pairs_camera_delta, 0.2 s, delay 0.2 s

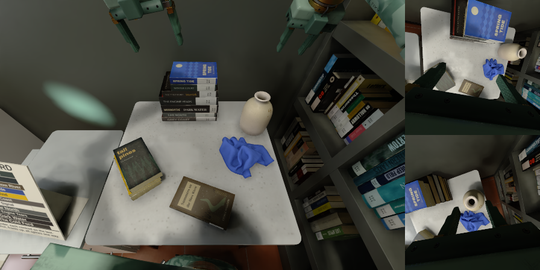R 261 -255 487, -6 35 93, 99 11 3, 55. L -115 -232 415, 20 46 87, 98 -4 -21, 110. Base. Head 9 52. Camera 1321, 0 -62 -78

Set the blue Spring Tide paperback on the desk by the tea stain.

R: position x=+0 y=+28 z=+37 rotation rx=-0.4 ry=+0.0 rz=+0.1 | L: position x=+0 y=+27 z=+36 rotation rx=-0.4 ry=+0.1 rz=+0.0 | base forward=+0 left=+0 turn_left=+0.0
